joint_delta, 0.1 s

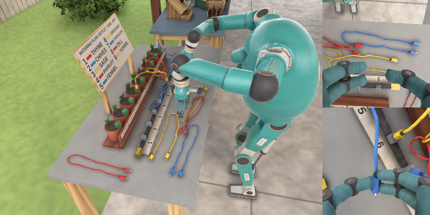R joints 74 43 -57 112 61 -93 103, 474 -75 99, 30 7 -95, 86 -45 24, 6, tips 0 -13 130, 12 9 131, -12 11 131. L joints 105 105 -90 114 -73 86 119, 369 419 221, 0 -1 -100, 0 100 -1, 26, tips 0 22 130, 12 -21 131, -12 -21 131. Torso joints 473. Base. Camera 196 1203 933, 25 -72 -65, -96 -25 -8

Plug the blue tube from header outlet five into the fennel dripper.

R476566542581403537605494t500518488i500485491m500483491 L500500500500500500500501t500501500i500500500m500500500 B500500500
